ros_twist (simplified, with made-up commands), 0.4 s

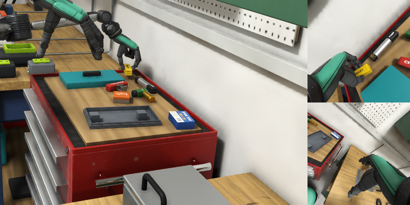R 328 -260 317, 0 0 -100, 100 0 0, 96, tips 15 -12 123, 21 106 124, 4 106 125, -13 107 122, -28 104 102. L 648 485 59, 0 0 -100, -100 8 0, 23, tips 15 -27 124, 24 -65 126, 6 -65 125, -10 -41 59, -22 -40 53. Base. Camera 223 -1207 570, 29 89 -35, 96 -28 8

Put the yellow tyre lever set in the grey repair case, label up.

right_twist: {linear: {x: 0.000, y: 0.000, z: 0.000}, angular: {x: 0.00, y: 0.00, z: 0.00}}
right_gripper: {position: 0.096}
right_thumb: {thumb_x: 0.000, thumb_y: 0.000, thumb_z: 0.000}
right_index: {index_x: 0.000, index_y: 0.000, index_z: 0.000}
right_middle: {middle_x: 0.000, middle_y: 0.000, middle_z: 0.000}
right_ring: {ring_x: 0.000, ring_y: 0.000, ring_z: 0.000}
right_little: {little_x: 0.000, little_y: 0.000, little_z: 0.000}
left_twist: {linear: {x: -0.027, y: -0.133, z: 0.075}, angular: {x: 0.02, y: 0.00, z: -0.48}}
left_gripper: {position: 0.008}
left_thumb: {thumb_x: 0.000, thumb_y: 0.000, thumb_z: 0.000}
left_index: {index_x: 0.000, index_y: 0.000, index_z: 0.000}
left_middle: {middle_x: 0.000, middle_y: 0.000, middle_z: 0.000}
left_ring: {ring_x: 0.000, ring_y: -0.002, ring_z: -0.004}
left_little: {little_x: -0.001, little_y: -0.002, little_z: -0.004}
cmd_vel: {linear: {x: 0.000, y: 0.000}, angular: {z: 0.000}}
